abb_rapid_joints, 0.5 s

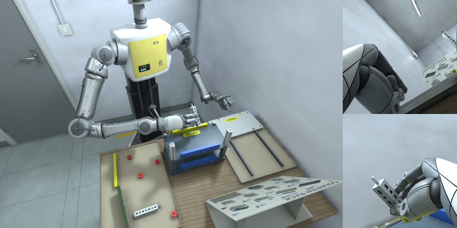R joints 27 43 -53 120 9 -5 85, 526 26 245, -4 93 -37, 79 26 56, 14, tips 17 40 136, 27 71 137, 8 71 139, -11 43 72. L joints -26 32 -14 102 24 44 0, 449 387 45, 95 -19 -26, -25 5 -97, 0, tips 22 -47 87, 19 -52 135, 7 -47 81, -11 -43 72. Torso joints 817. Base. Camera 1001 -354 871, -62 34 -71, 50 87 -2
T_ROB_R: MoveAbsJ [27.0,42.6,-53.0,120.1,9.4,-5.0,85.3], vmax, fine, tool0;
T_ROB_R: g_MoveTo 14.4;
T_ROB_R: Set_thumb [16.7,40.4,135.8];
T_ROB_R: Set_index [27.4,71.5,136.9];
T_ROB_R: Set_middle [8.1,70.5,139.4];
T_ROB_R: Set_ring [-10.8,43.5,71.8];
T_ROB_L: MoveAbsJ [-26.2,32.0,-14.0,101.7,24.5,43.6,0.1], vmax, fine, tool0;
T_ROB_L: g_MoveTo 0.0;
T_ROB_L: Set_thumb [22.5,-47.4,86.8];
T_ROB_L: Set_index [18.5,-51.8,134.5];
T_ROB_L: Set_middle [6.7,-46.8,80.6];
T_ROB_L: Set_ring [-11.1,-43.1,71.6];
Set_torso [817.3];
Set_base [0.0,0.0,0.0];

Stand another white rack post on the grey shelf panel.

T_ROB_R: MoveAbsJ [19.5,22.3,-46.6,122.4,2.4,-31.3,91.0], vmax, fine, tool0;
T_ROB_R: g_MoveTo 0.6;
T_ROB_R: Set_thumb [22.3,65.8,126.2];
T_ROB_R: Set_index [26.2,64.1,135.1];
T_ROB_R: Set_middle [6.8,55.7,134.0];
T_ROB_R: Set_ring [-11.5,43.5,71.3];
T_ROB_L: MoveAbsJ [-26.2,32.0,-14.0,101.7,24.5,43.7,0.1], vmax, fine, tool0;
T_ROB_L: Set_thumb [22.2,-47.6,86.8];
T_ROB_L: Set_index [18.4,-52.3,134.7];
T_ROB_L: Set_middle [6.7,-46.8,80.5];
T_ROB_L: Set_ring [-11.1,-43.1,71.5];
